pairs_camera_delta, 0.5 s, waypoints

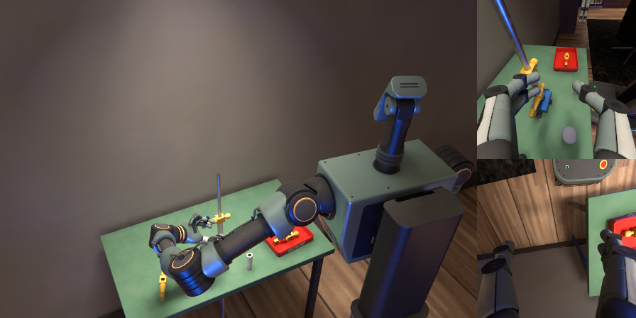R 464 188 1805, 0 78 62, -95 20 -25, 126, tips 0 -75 146, 12 74 147, -12 74 147. L -84 254 1611, 71 2 71, 57 58 -59, 49, tips 0 33 145, 12 -33 146, -12 -33 146. Base. Camera 1422, 0 -78 -62

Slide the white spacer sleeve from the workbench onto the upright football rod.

R: position x=+0 y=+0 z=+0 | L: position x=+101 y=+119 z=+35 rotation rx=+12.2 ry=-12.4 rz=-29.8 grip=+1 thumb thumb_x=+0 thumb_y=+0 thumb_z=+0 index index_x=+0 index_y=+0 index_z=+0 middle middle_x=+0 middle_y=+0 middle_z=+0 | base forward=+0 left=+0 turn_left=+0.0
